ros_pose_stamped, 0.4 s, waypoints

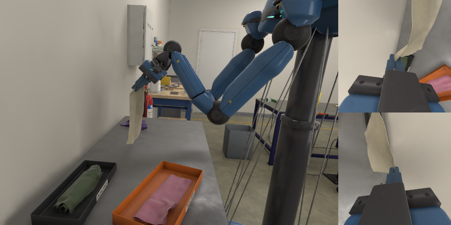R 632 -158 337, 58 50 -64, 75 0 67, 2. L 630 86 339, 67 0 -74, -74 0 -67, 5. Base. Camera 418 998 469, 7 -97 -24, -100 -8 5
right_pose: {position: {x: 0.6320, y: -0.1578, z: 0.3372}, orientation: {x: 0.573, y: 0.703, z: 0.415, w: 0.071}}
right_gripper: {position: 0.0017}
left_pose: {position: {x: 0.6304, y: 0.0862, z: 0.3388}, orientation: {x: -0.661, y: 0.659, z: -0.252, w: 0.255}}
left_gripper: {position: 0.0054}
base: {forward: 0.0000, left: 0.0000, turn_left: 0.000}

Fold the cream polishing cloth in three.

right_pose: {position: {x: 0.6306, y: -0.1600, z: 0.3127}, orientation: {x: 0.572, y: 0.704, z: 0.415, w: 0.070}}
right_gripper: {position: 0.0004}
left_pose: {position: {x: 0.6296, y: 0.0882, z: 0.3009}, orientation: {x: -0.662, y: 0.658, z: -0.257, w: 0.250}}
left_gripper: {position: 0.0000}
base: {forward: 0.0000, left: 0.0001, turn_left: 0.000}
